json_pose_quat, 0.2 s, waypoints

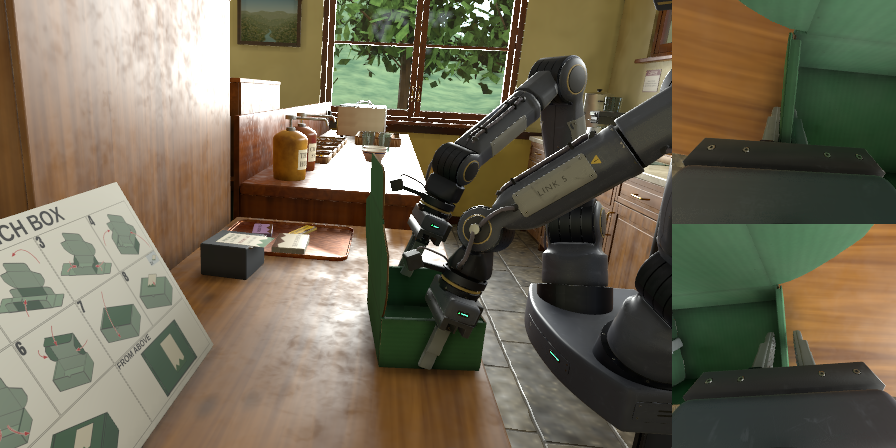R 471 -3 84, 34 2 -94, 4 -100 0, 26. L 460 233 19, 31 1 -95, 5 -100 0, 10. Base. Camera 604 945 419, 1 -97 -26, -100 -3 5
{"right": {"position": [0.471, -0.003, 0.084], "rotation": [0.006, -0.985, -0.021, -0.173], "gripper": 0.026}, "left": {"position": [0.460, 0.233, 0.019], "rotation": [0.004, -0.987, -0.023, -0.156], "gripper": 0.010}, "base": [0.000, 0.000, 0.000]}

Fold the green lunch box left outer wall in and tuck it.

{"right": {"position": [0.471, -0.003, 0.114], "rotation": [0.007, -0.985, -0.016, -0.172]}, "left": {"position": [0.461, 0.233, 0.007], "rotation": [0.004, -0.985, -0.026, -0.172], "gripper": 0.009}, "base": [0.000, 0.000, -0.001]}
